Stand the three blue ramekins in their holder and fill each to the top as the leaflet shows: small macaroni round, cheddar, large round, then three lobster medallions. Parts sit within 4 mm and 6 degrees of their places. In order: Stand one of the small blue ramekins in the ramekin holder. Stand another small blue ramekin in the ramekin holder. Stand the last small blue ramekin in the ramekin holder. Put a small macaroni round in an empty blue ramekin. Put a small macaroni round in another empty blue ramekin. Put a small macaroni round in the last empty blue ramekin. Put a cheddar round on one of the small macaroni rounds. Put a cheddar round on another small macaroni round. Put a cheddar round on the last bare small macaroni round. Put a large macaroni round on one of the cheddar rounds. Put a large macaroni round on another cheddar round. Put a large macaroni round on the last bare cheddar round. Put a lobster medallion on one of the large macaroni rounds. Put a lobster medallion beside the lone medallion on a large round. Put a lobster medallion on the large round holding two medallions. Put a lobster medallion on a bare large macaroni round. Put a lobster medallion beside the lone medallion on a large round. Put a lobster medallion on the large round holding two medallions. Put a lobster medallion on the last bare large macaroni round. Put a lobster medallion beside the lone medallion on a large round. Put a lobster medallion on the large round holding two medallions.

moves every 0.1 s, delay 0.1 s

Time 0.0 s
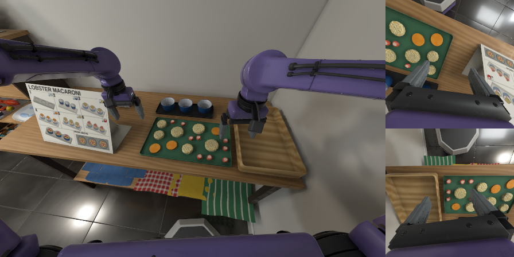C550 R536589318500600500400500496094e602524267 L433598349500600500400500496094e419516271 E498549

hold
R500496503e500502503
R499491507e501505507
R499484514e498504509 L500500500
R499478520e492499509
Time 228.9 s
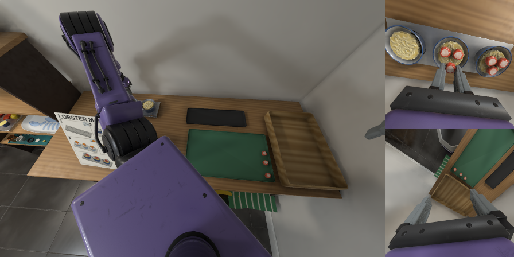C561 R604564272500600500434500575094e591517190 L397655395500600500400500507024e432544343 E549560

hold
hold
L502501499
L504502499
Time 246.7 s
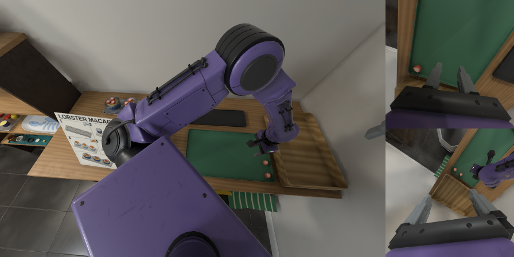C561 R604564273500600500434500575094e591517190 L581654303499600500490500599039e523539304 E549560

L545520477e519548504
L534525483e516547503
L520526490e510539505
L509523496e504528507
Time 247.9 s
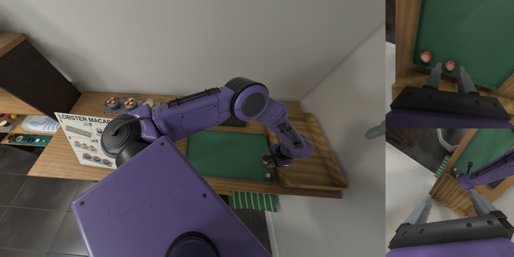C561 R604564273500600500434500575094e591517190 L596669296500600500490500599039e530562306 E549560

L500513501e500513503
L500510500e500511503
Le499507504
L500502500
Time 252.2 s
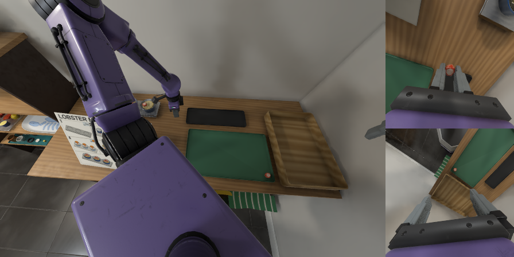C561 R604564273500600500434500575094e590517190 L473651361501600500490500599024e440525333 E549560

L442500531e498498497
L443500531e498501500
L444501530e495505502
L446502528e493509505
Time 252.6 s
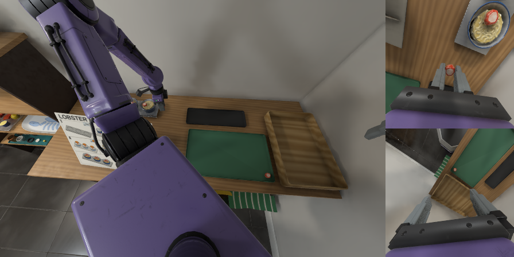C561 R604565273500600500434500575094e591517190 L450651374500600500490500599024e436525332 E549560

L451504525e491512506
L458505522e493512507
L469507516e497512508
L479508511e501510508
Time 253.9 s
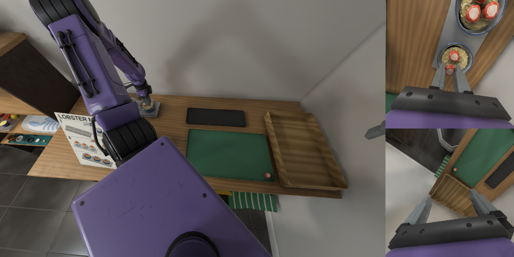C561 R604564273500600500434500575094e591517190 L431656384500600500490500599024e435532337 E549560

L501509500e505505506
L500507500e505504505
L500505499e504503504
L500503500500500500510e504501503
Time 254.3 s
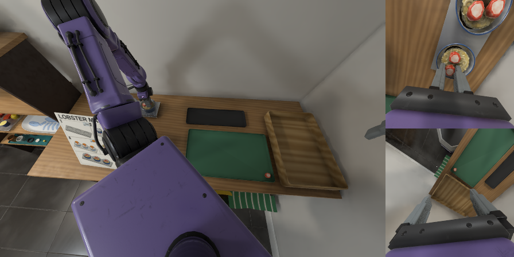C561 R604564273500600500434500575094e591517190 L431659384500600500490500599024e436534339 E549560

L500501500500500500507
hold
hold
hold
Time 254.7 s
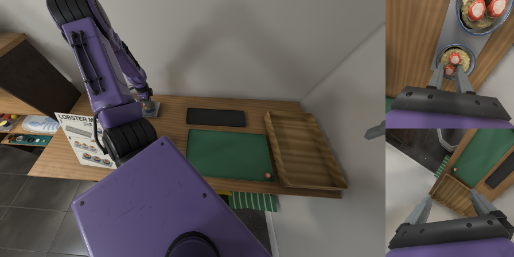C561 R604565273500600500434500575094e591517190 L431660384500600500490500599031e437534340 E549560

hold
L502492498e506493497
L505484496e512486495
L517482489
L530486481500501500500
L543492473
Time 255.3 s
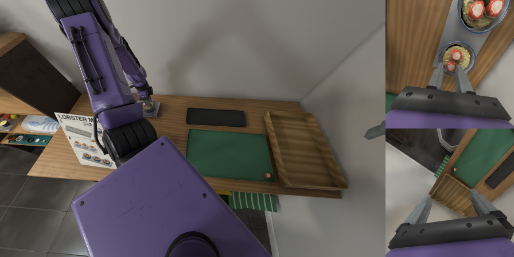C561 R604564272500600500434500575094e591517190 L435655381500600500490500599031e443528337 E549560

L550495469500502500500
L553498466
L554498465499502500503
L555499465499502500500
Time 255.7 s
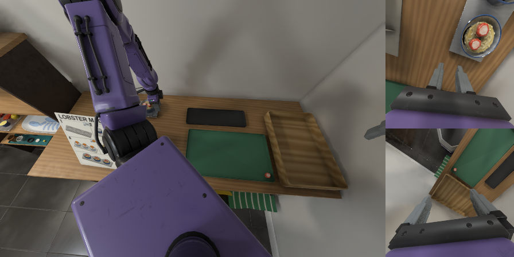C561 R604565273500600500434500575094e591517190 L453653370500600501492499600031e455522334 E549560

L552500467
L535500478500501499500e518495494
L516500490e496498498
Le481501500
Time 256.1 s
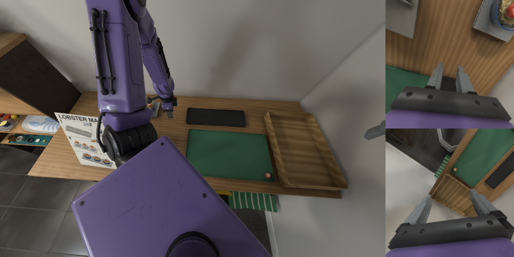C561 R604565273500600500434500575094e590517190 L469653360499600500494500600034e463519332 E549560

Le477502502
Le477503501
L500500500e476503501
Le474505501
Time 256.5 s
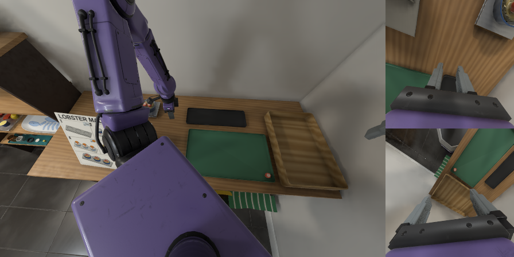C561 R604564272500600500434500575094e591517190 L469653359501600500494500600034e458520332 E549560

L505499497e479504501
L521500487500501501500e505499501
L539500476
L552500467500502500500
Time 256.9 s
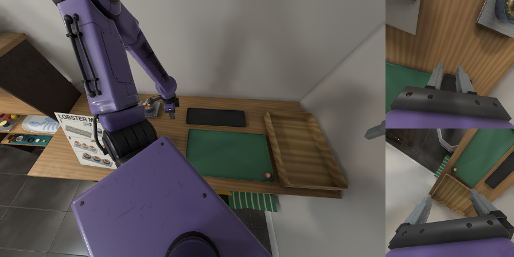C561 R604564273500600500434500575094e591517190 L472653358501600500494500600034e452521333 E549560

L556499465
L556499464500502500500
L554500464
L553500465500502499500
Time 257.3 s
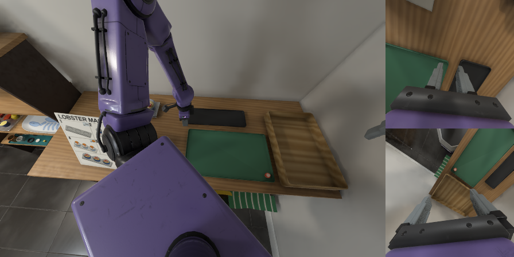C561 R604565273500600500434500575094e590517190 L491653346500600501496499600034e471518330 E549560

L554500465
L555500465499502499500
L556500464
L556500465499502499500
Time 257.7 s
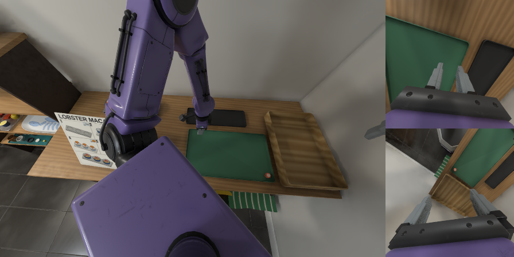C561 R604564273500600500434500575094e591517190 L514653331500600501499499600034e493518321 E549560

L555500465
L555500465500502499500
L555500465e527510482
L556499465500502499500
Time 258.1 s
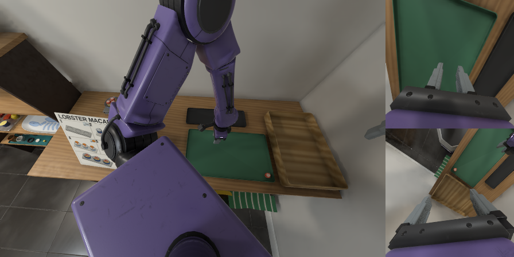C561 R604564273500600500434500575094e591517190 L534653318500600501501499600034e505521312 E549560

L556499466499502499500
L555499466
L555500466499502500500
L555500465
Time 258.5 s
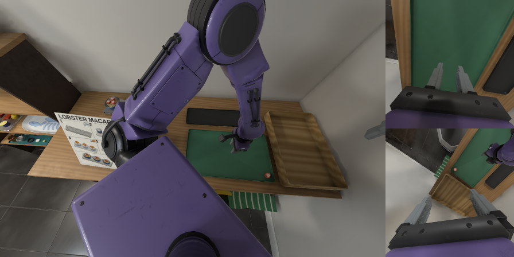C561 R604565273500600500434500575094e591517190 L555653306500600500503500600034e514527306 E549560

L555500465500502499500e522524491
L554501465500502499500e521530500
L554503466e521537505
L553508468500501499500e523544503
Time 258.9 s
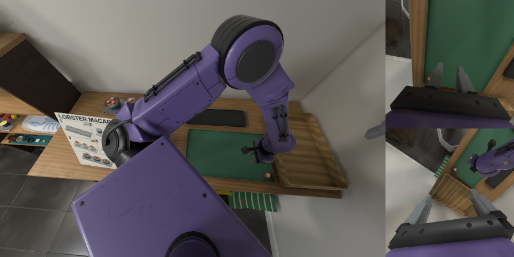C561 R604564273500600500434500575094e590517190 L575653293499600500505500600034e522537304 E549560

L551513470500502499500e523550501
L542521474e521553498
L532526480e516551497
L518526489e509541501
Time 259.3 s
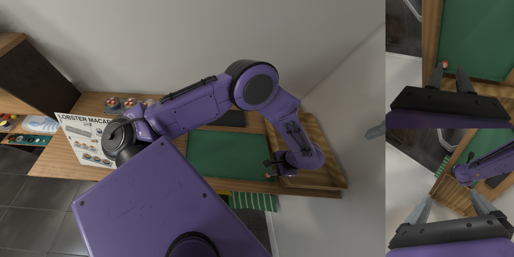C561 R604564273500600500434500575094e590517190 L591658282499600500507500600034e528552304 E549560

L508522496e504529504
L502513500e501515504
hold
L500501501
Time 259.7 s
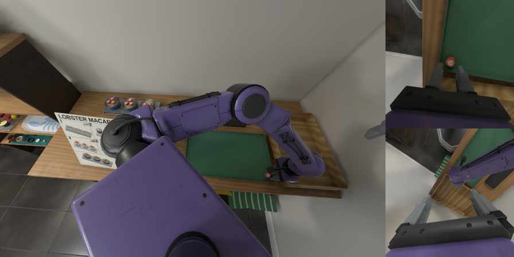C561 R604564272500600500434500575094e591517190 L596666279500600500507500600034e531564304 E549560

hold
hold
L500500500500496500500e499502503
L499500500500491500500e499504505
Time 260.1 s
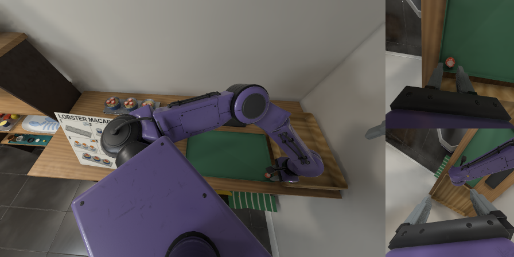C561 R604564273500600500434500575094e590517190 L596666280500600500507500600034e531564305 E549560

L499500501500485500500e498505507
L499500501500481500500e498505507
L500500501500479500500e499505505
L499500500500479500500e499503504
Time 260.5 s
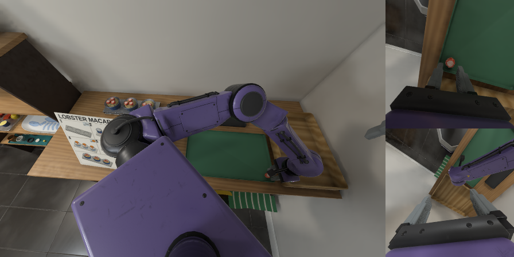C561 R604564272500600500434500575094e591517190 L596666280500600500491500600034e530566307 E549560

L499500500500479500500
L499500500500479500500e499502503
L499500501500479500500e499503504
L499500501500479500500
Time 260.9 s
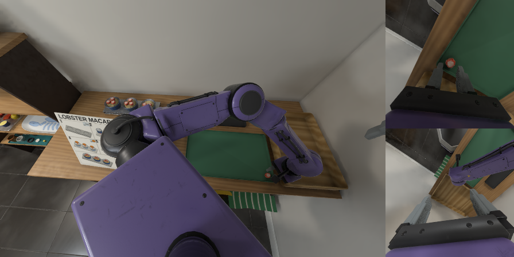C561 R604564273500600500434500575094e591517190 L596666280500600500464500593034e530567308 E549560

L499500501500479500500
L499500501500479500500e500496498
L499500500500479500500e499499501
L499499500500479500500e499503504
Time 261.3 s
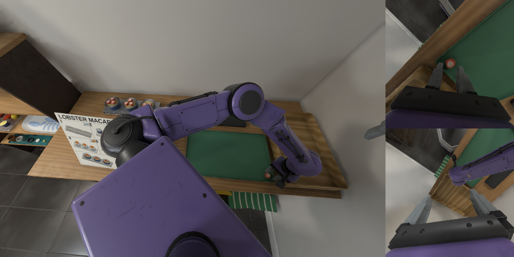C561 R604565273500600500434500575094e591517190 L595666280500600500440500580034e530566308 E549560

L499499501500479500500
L499500501500478500500
L499500501500479500500e500497499
L499500500500479500500e499500502
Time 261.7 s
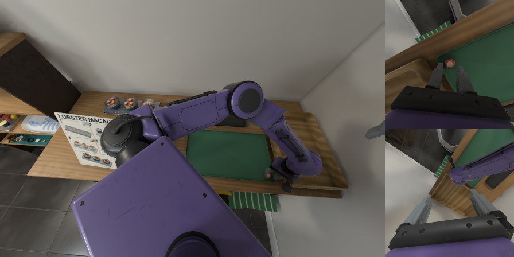C561 R604564272500600500434500575094e591517190 L595666280500600500418500557034e530566308 E549560

L499500501501479500500e499502503
L499500501500479500500
L499500501500479500500
L499500501500479500500
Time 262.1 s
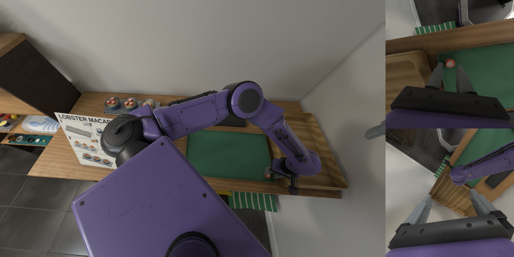C561 R604565273500600500434500575094e591517190 L595666281500600500407500536034e530566309 E549560

L499500500500479500500e500499500
L499500501500479500500e499503504
L499500501500478500500
L499500501500478500500
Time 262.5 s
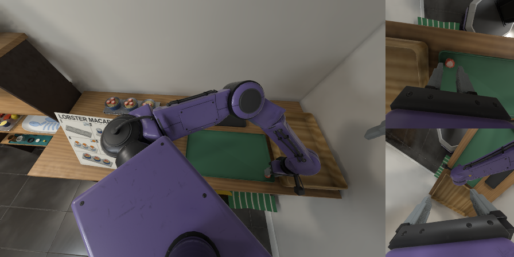C561 R604565273500600500434500575094e591517190 L594666281500600500400500510034e530566309 E549560

L499499500500479500500
L499499500500479500500e501496497
L499500500500479500500
L499500501500480500500
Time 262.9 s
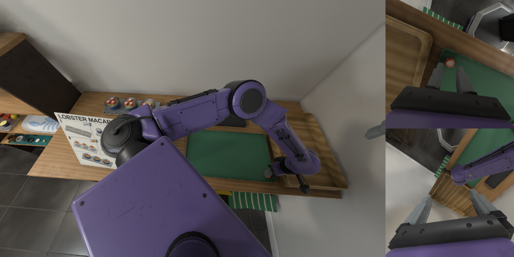C561 R604564273500600500434500575094e591517190 L594666281500600500402500482034e530564308 E549560

L499500501500482500500
L499500501500486500500
L499500500500492500500
hold
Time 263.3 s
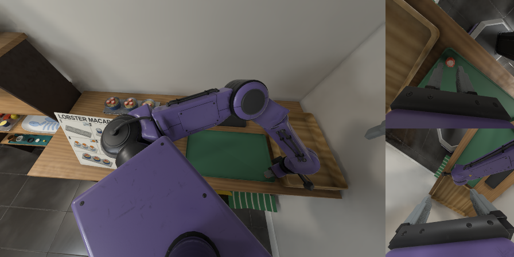C561 R604564273500600500434500575094e591517190 L594666281500600500409500458034e530562306 E549560

hold
L499500501
hold
hold
hold
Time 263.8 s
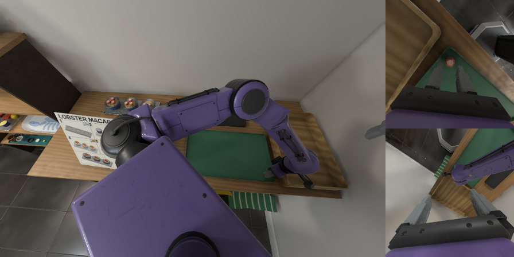C561 R604564273500600500434500575094e591517190 L594666282500600500410500457034e530562306 E549560

hold
hold
L499500501
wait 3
L499491500501504500500e498497505
L496482501500509500500e495489509
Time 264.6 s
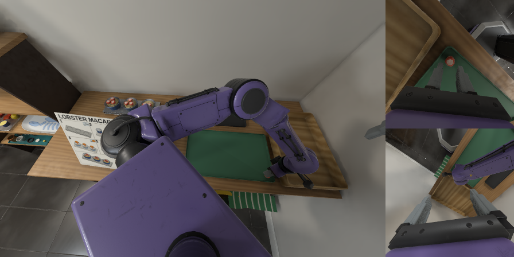C561 R604564273500600500434500575094e591517190 L593666282500600500410500457034e530561307 E549560

L488471503500515500500e489476515
L478467505500520500500e484468519
L466465508500522500500e477463525
L457469510500523500500e472463528
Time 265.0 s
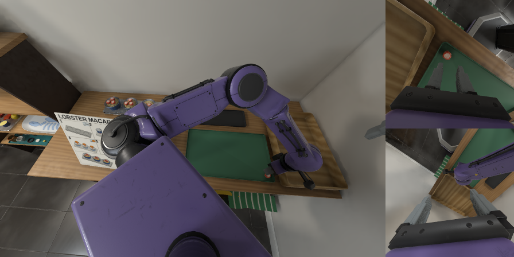C561 R604564273500600500434500575094e590517190 L588656283500600500403500476034e524551314 E549560

L455475510500523501500e471469527
L459482509500522501500e473478524
L468489507500519501500
L477493505500515501500
